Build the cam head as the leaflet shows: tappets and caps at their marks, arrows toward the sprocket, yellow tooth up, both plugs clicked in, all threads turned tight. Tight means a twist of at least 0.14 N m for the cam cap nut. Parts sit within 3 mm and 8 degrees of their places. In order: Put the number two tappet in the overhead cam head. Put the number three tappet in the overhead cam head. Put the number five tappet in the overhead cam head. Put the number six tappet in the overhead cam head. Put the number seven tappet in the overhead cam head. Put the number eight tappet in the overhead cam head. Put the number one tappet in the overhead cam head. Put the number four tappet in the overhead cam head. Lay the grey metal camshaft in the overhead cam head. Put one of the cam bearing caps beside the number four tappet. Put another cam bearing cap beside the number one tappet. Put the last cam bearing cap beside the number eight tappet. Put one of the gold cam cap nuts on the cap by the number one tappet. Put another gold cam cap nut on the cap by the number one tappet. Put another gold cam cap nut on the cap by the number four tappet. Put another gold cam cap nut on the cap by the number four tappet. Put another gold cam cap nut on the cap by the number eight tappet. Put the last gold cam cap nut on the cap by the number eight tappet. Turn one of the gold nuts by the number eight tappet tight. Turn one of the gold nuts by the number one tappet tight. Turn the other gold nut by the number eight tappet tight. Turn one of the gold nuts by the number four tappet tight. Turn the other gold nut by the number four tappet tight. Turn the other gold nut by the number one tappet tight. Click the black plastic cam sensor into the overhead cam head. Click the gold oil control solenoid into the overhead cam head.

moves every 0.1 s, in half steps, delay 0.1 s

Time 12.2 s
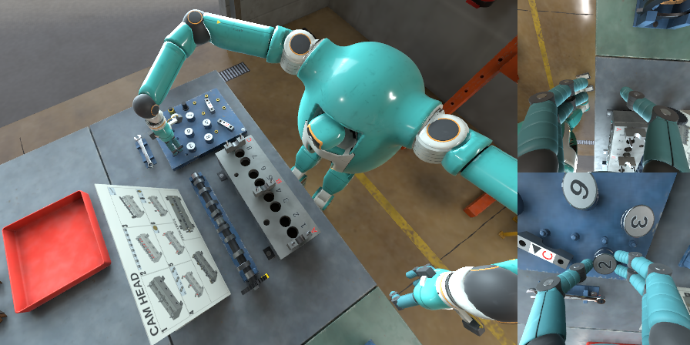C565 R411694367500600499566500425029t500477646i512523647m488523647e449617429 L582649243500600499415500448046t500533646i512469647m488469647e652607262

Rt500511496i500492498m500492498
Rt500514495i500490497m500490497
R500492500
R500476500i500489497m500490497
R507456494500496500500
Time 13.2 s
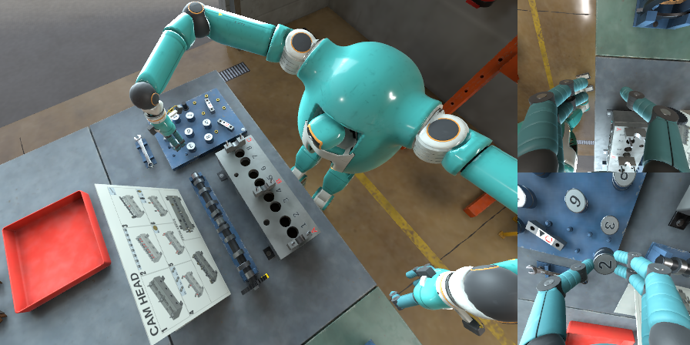C565 R420676360499600499578500437027t500478645i512522647m488522646e450612429 L582649243500600499415500448046t500533646i512469647m488469647e652607262

R576450442500470500500e499480469
R577456441501470498500e498484462
R578460439501472498500e497486457
R581464438500472500500e497490448
R581464438500470500500e501484445
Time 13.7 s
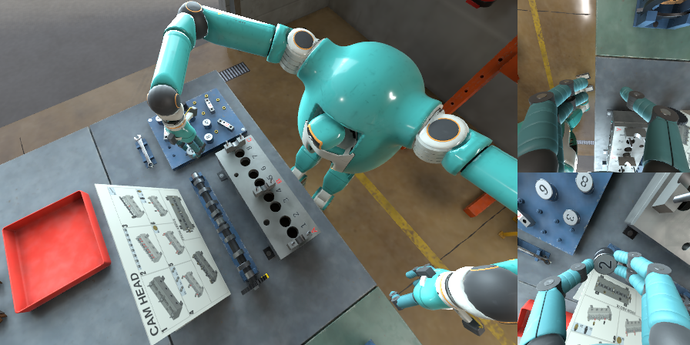C565 R442663344499600499592500461027t500478645i512522647m488522646e450607420 L582649243500600499415500448046t500533646i512469647m488469647e652607262

R581466438500470500500
R583470439500472500500
R583474439499472497500
R583476437499470497500
R584478435500470500500e518486420
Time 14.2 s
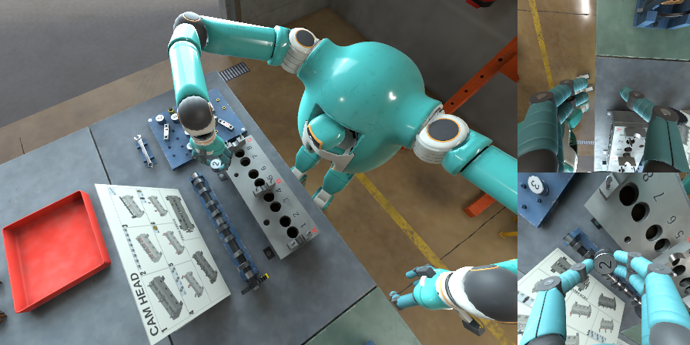C565 R465655326500600499599500488027t500478645i512522647m488522646e451603403 L582649243500600499415500448046t500533646i512469647m488469647e652607262

R584480435500472500500e525484419
R584484435500472500500e530488419
R584488435500470500500e535490417
R584494435500470500500e540496417
R584498435498472499500e544498421
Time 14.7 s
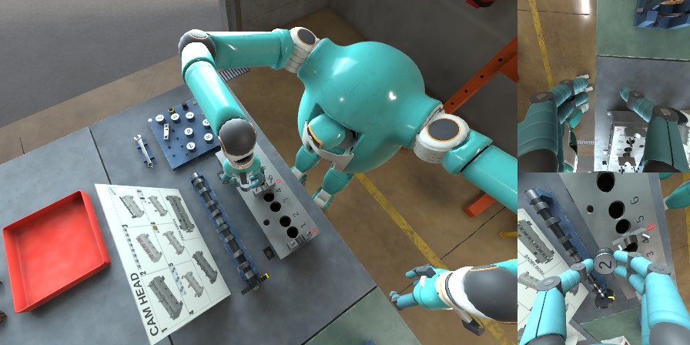C565 R488651309500600500599500517027t500478645i512522647m488522646e458600380 L582649243501600499415500448046t500533646i512469647m488469647e651607262

R586504436498472499500
R583518439500472500500
R577530441499472502500
R563542452497474501500
R543554467498478499500e528524462
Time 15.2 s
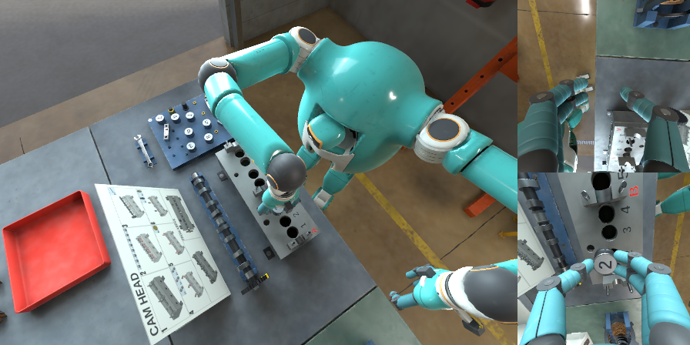C565 R511655292499600499591501542027t500478645i512522647m488522646e472602358 L582649243500600499415500448046t500533646i512469647m488469647e652607262

R523548482500484500500
R510532493500490500500
R503516497498494499500
hold
hold
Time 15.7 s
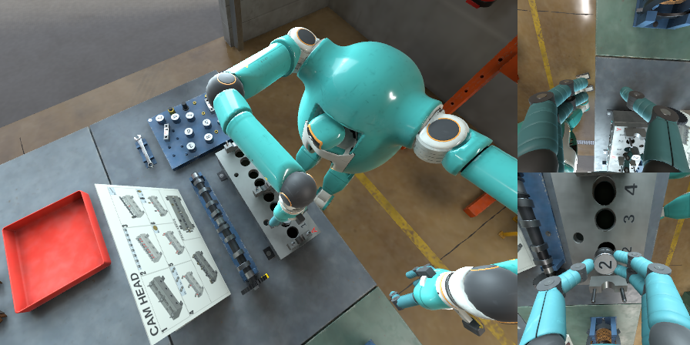C565 R516665288500600499585501552027t500478645i512522647m488522646e476607352 L582649243500600499415500448046t500533646i512469647m488469647e652607262

R499500502
hold
R500506500
R502514501
R504522502
R503526503
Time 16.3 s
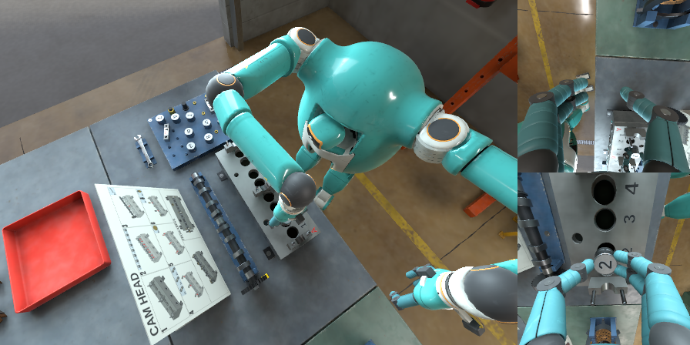C565 R516666288500600499585501552027t500478645i512522647m488522646e476608352 L582649243500600499415500448046t500533646i512469647m488469647e652607262

R501522503
R502516501
R502514501
R500516500
R498516499
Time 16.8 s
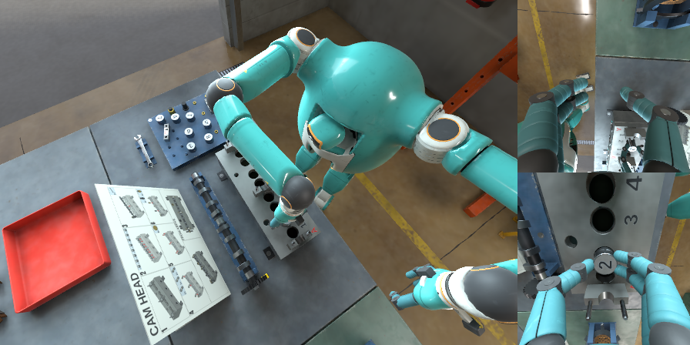C565 R516672289500600499585501552027t500478645i512522647m488522646e475612352 L582649243500600499415500448046t500533646i512469647m488469647e652607262

R498514499
R500510500
hold
hold
hold
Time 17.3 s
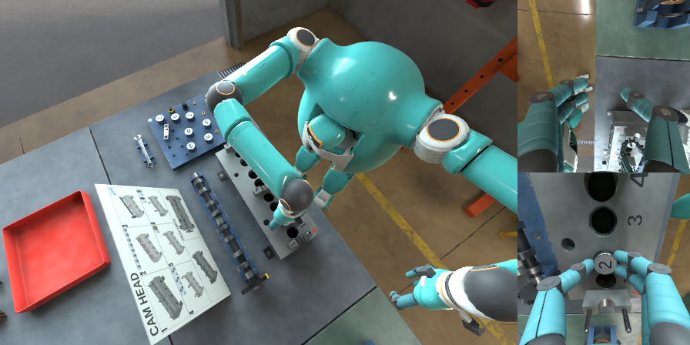C565 R516675289500600499585501552027t500478645i512522647m488522646e475613352 L582649243500600499415500448046t500533646i512469647m488469647e652607262

R500500500t500506498i500494498m500495498
Rt500499500i500499500m500499500
Rt500499500i500502500m500502500
Rt500498500i500503500m500503500
Rt500497500i500504500m500504500
Rt500493500i500507500m500507500
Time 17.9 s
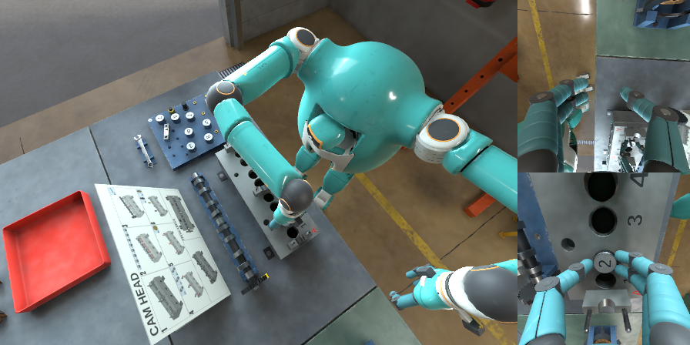C565 R516675289500600499585501552032t500475646i512524647m488524646e475613352 L582649243500600499415500448046t500533646i512469647m488469647e652607262

Rm500505500
hold
hold
hold
R500490500
R500474500
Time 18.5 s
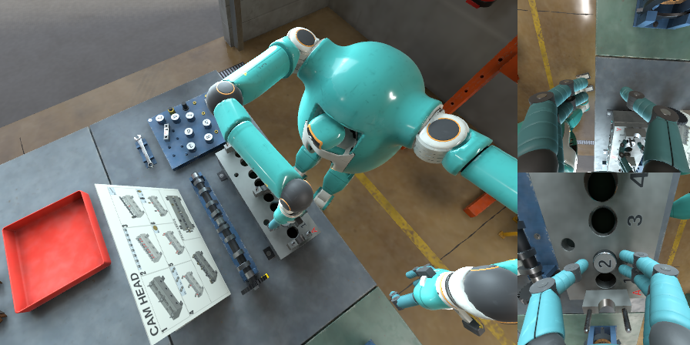C565 R516675289500600499585501552044t500469646i512530647m488530647e475613352 L582649243500600499415500448046t500533646i512469647m488469647e652607262

R497454501500506500500
R490434507500514500500e500458511
R478428521500522500500
R459432537500528500500
R441448552500532500500
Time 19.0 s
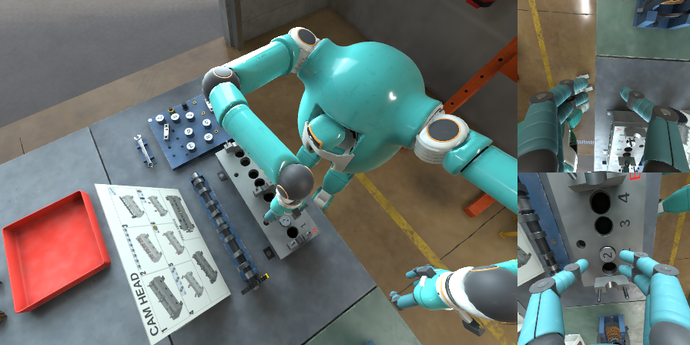C565 R513659292500600499591501541044t500469646i512530647m488530647e474605355 L582649243500600499415500448046t500533646i512469647m488469647e652607262

R429464565500534500500
R422480570501534498500e448484582
R421492574503534499500e451490585
R419502573502536501500e454498587
R419510573503536499500e458506589
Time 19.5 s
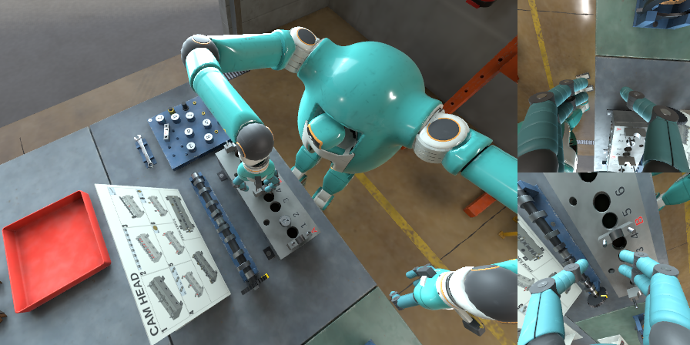C565 R492653310500600499600501510044t500469646i512530647m488530647e460600375 L582649243500600499415500448046t500533646i512469647m488469647e652607262

R421512572501534498500e466506590
R421518574500534500500e472508591
R421522572502534501500e479510589
R422528570503534499500e486512586
R422528570500534500500
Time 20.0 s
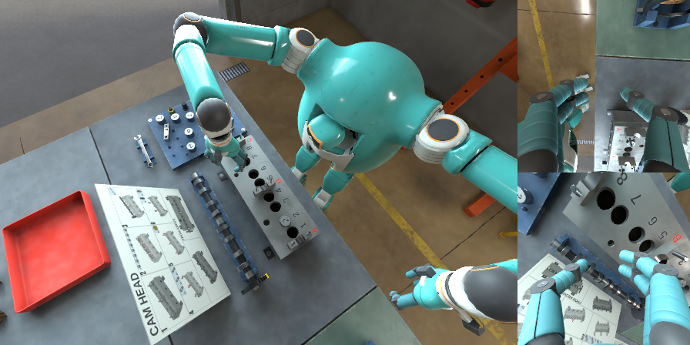C565 R470657330500600499597500476044t500469646i512530647m488530647e451602400 L582648243500600499415500448046t500533646i512469647m488469647e652607262

R422534570500534500500
R422534570502534501500
R425538569503534499500
R426542567500534500500
R427544566500534500500
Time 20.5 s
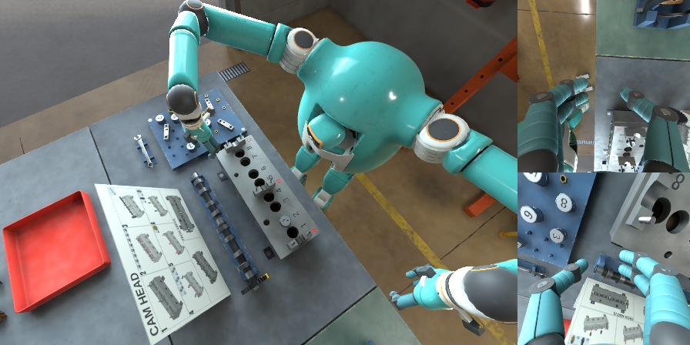C565 R449667349501600500584499446044t500469646i512530647m488530647e450607423 L582649243500600499415500448046t500533646i512469647m488469647e652607262

R429550565500534500500e509508548
R432556564502536501500e510506542
R441556552502532501500
R457552538500526500500
R474544523500518500500
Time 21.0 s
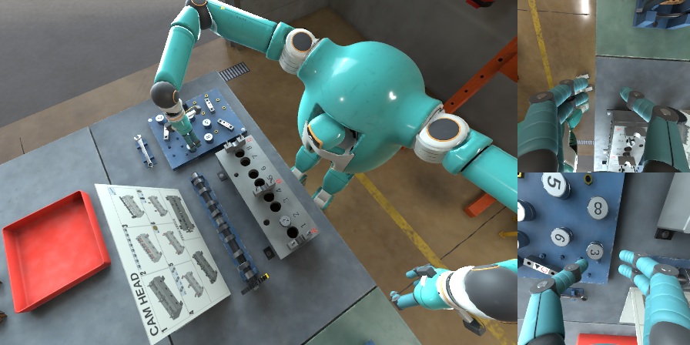C565 R431682365501600500563499423044t500469646i512530647m488530647e452610435 L582648243500600499415500448046t500533646i512469647m488469647e652607262

R489526510499510502500
R497512503
hold
hold
hold
R502512501
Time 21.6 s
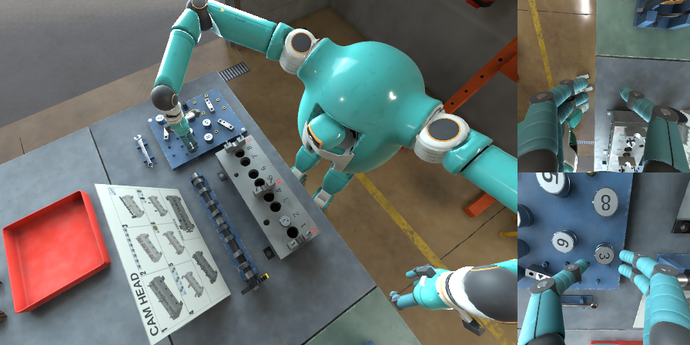C565 R428687368500600499558499419044t500469646i512530647m488530647e452612437 L582649243500600499415500448046t500533646i512469647m488469647e652607262

R502522501
R502526501
R502524501
R500522500
R500516500
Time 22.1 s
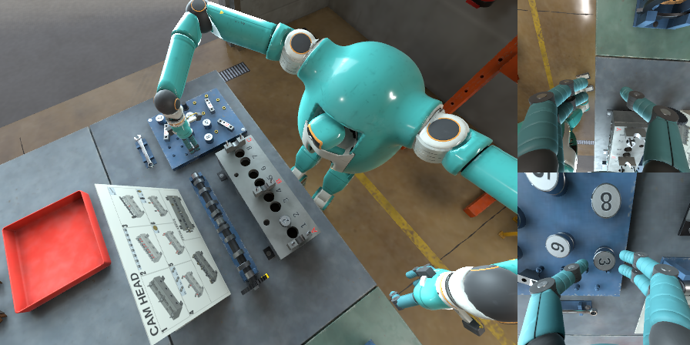C565 R428692368500600499558499419044t500469646i512530647m488530647e452613436 L582649243500600499415500448046t500533646i512469647m488469647e652607262

hold
R500502500500502500500
hold
hold
Rt500504500i500496500m500496500
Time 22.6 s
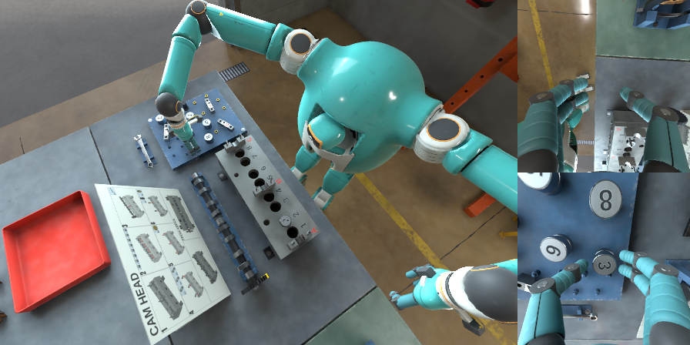C565 R428694368501600500557499418044t500469646i512530647m488530647e451614436 L582649243500600499415500448046t500533646i512469647m488469647e652607262

Rt500505500i500495500m500495500
Rt500505500i500495500m500495500
Rt500505500i500495500m500495500
Rt500505500i500495500m500495500
Rt500505500i500495500m500495500
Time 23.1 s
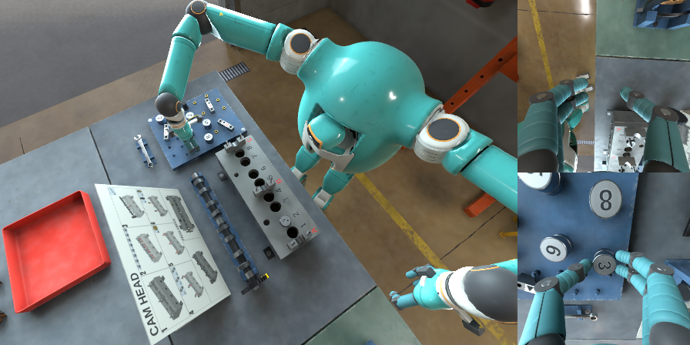C565 R428694368501600500557499418032t500475646i512524646m488524647e451614436 L582649243500600499415500448046t500533646i512469647m488469647e652607262

Rt500500499i500495500m500500499
Rt500503499i500499499m500498499
Rt500508497i500496498m500494498
Rt500513496i500493498m500491498
R500496500t500510497i500494498m500492498
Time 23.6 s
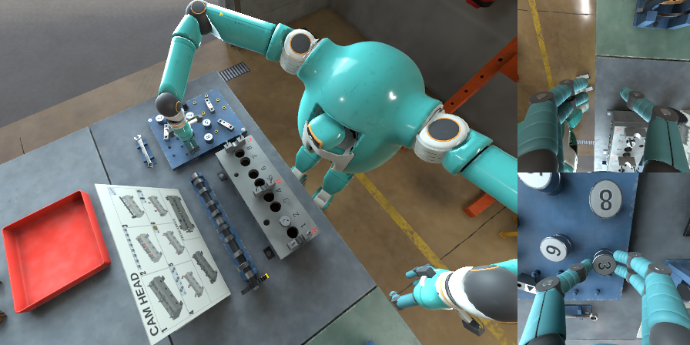C565 R428694368501600500557499418028t500477645i512522646m488522646e451614436 L582649243500600499415500448046t500533646i512469647m488469647e652607262

R501482498
R504464495500504500500
R521446483500516500500
R538432469501530498500i500493498
R553428456502538501500t500511497i500492498m500491498
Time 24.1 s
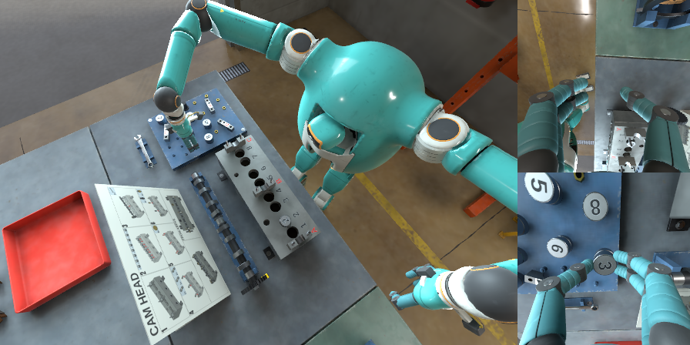C565 R431685365501600499550499414027t500478645i512521646m488522646e452612436 L582649243500600499415500448046t500533646i512469647m488469647e652607262

R564432446502540501500t500512496m500490497e496474465
R568436441500540500500i500491497m500489497
R571440440501542498500t500512496
R574444439501542498500
R574448439500540500500
